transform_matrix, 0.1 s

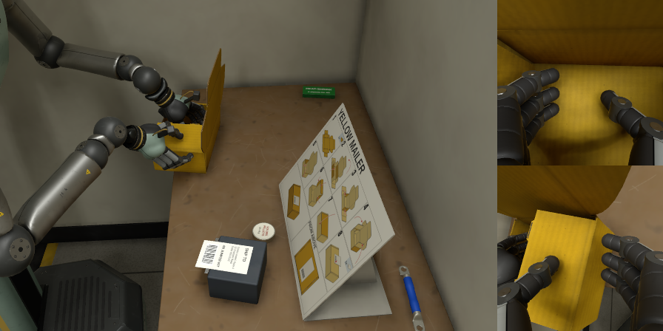R 487 10 97, 67 40 -62, 3 -85 -52, 48, tips 0 -33 145, 23 32 147, 0 33 147, -23 32 147. L 553 161 27, 56 -5 -83, -31 -94 -16, 47, tips 0 33 145, 23 -32 147, 0 -32 147, -23 -32 147. Base. Camera 486 -1057 942, 13 74 -66, 98 -19 -2
right matrix: 0.739 0.033 0.673 0.487 -0.329 -0.855 0.402 0.010 0.589 -0.518 -0.620 0.097; gripper: 0.048; thumb: 0.000 -0.033 0.145; index: 0.023 0.032 0.147; middle: 0.000 0.033 0.147; ring: -0.023 0.032 0.147
left matrix: 0.765 -0.314 0.563 0.553 -0.351 -0.935 -0.046 0.161 0.541 -0.162 -0.826 0.027; gripper: 0.047; thumb: 0.000 0.033 0.145; index: 0.023 -0.032 0.147; middle: 0.000 -0.032 0.147; ring: -0.023 -0.032 0.147
base: 0.000 0.000 0.000

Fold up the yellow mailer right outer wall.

right matrix: 0.745 0.027 0.667 0.494 -0.320 -0.862 0.393 0.019 0.585 -0.507 -0.633 0.089; gripper: 0.050; thumb: 0.000 -0.035 0.145
left matrix: 0.768 -0.320 0.555 0.554 -0.342 -0.937 -0.066 0.164 0.541 -0.139 -0.829 0.014; ring: -0.023 -0.041 0.150
